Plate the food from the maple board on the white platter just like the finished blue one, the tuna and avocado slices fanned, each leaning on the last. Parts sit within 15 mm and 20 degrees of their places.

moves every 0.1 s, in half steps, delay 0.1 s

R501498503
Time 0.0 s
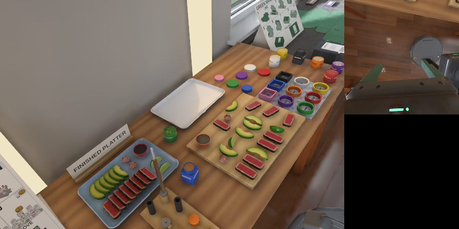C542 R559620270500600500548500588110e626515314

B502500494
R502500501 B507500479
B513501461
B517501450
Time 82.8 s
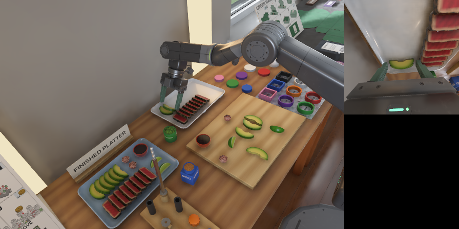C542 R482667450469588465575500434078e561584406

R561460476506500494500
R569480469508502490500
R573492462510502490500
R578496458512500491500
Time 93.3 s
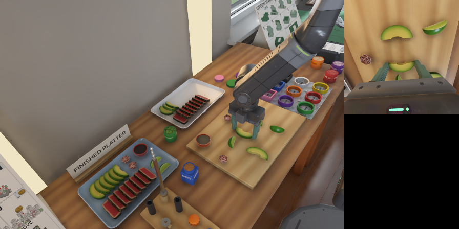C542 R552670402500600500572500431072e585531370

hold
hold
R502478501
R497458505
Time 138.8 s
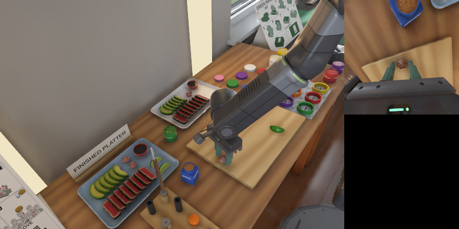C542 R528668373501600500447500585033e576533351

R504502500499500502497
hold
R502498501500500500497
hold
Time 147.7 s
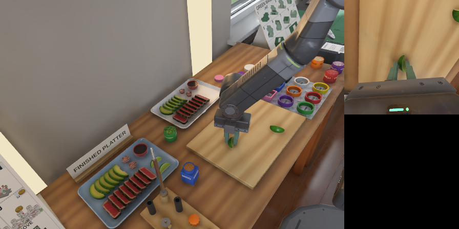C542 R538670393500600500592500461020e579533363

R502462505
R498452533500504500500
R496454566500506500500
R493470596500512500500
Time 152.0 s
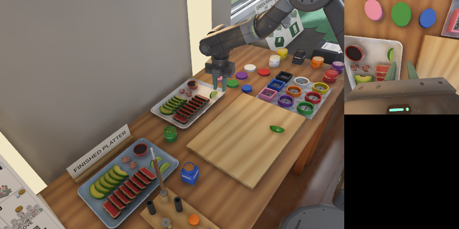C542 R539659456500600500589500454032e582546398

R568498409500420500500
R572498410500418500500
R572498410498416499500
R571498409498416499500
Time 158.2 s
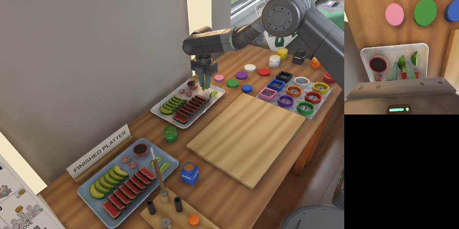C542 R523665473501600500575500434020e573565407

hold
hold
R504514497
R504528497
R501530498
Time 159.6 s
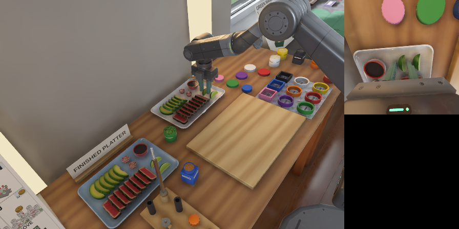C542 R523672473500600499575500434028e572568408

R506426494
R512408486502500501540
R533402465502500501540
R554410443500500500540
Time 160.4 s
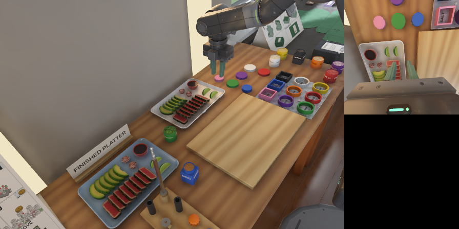C542 R537641458499600500575501434028e588539393

R541466454498500499540
R529476468498500499540
R514488483498500499540
R506496494500500500540
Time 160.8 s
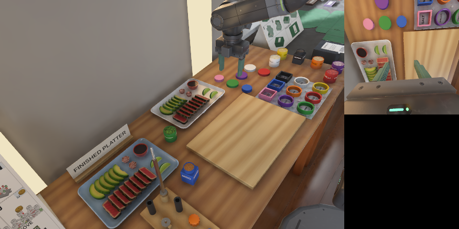C542 R547633448500600500575500434068e597528384

R503500499500500500534
R503498499
hold
hold
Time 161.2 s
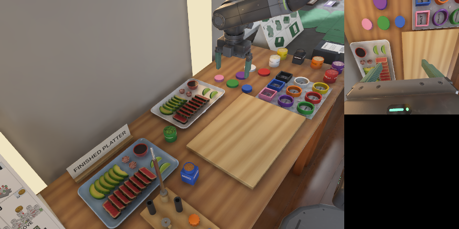C542 R547633448500600500575500434110e597528384

hold
hold
hold
hold
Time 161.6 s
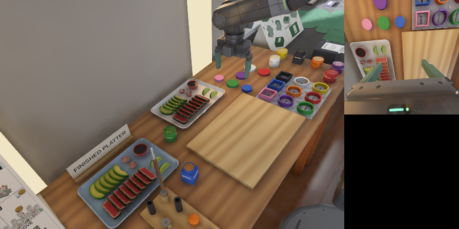C542 R547633448500600500575500434110e597528384

hold
hold
hold
hold
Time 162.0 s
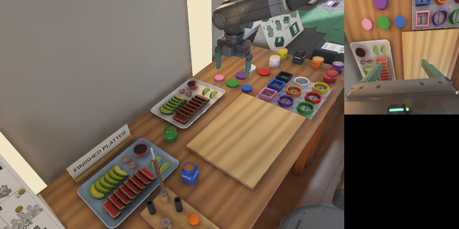C542 R547633448500600500575500434110e597528384

done
